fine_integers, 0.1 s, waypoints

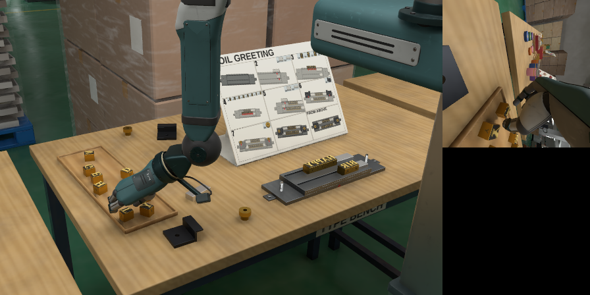R 434 396 891, 67 0 -74, -1 100 0, 20, tips 15 22 125, 16 71 125, 6 43 74. Base. Camera -409 705 1450, 76 -49 -43, -54 -84 1
43408,39639,89134,-73,24066,40,2033,1546,2177,12462,1555,7104,12506,644,4316,7446,0,0,0

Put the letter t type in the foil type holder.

43408,39639,87734,-60,24102,70,1177,1546,2777,12462,1555,6704,12606,641,4323,7412,-51,0,-5
